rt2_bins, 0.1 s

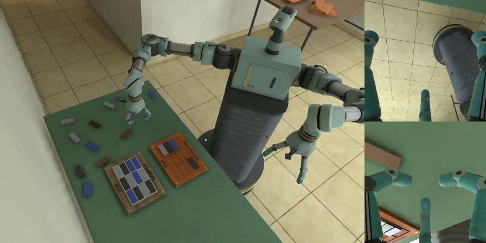R 365 -554 845, -1 1 -100, -93 36 1, 44, tips 0 -30 133, 26 15 133, -26 15 133. L 533 129 1077, 0 0 -100, 0 -100 0, 142, tips 0 82 147, 71 -41 147, -71 -41 147. Base. Camera 1123 -160 1830, -64 -13 -76, -29 95 8

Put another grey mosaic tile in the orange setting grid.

0 121 110 129 127 127 133 176 128 128 128 128 128 128 128 128 128 128 128 128 128 128 128 0 128 128 128 128 128 128 128 128 128 128 128 128
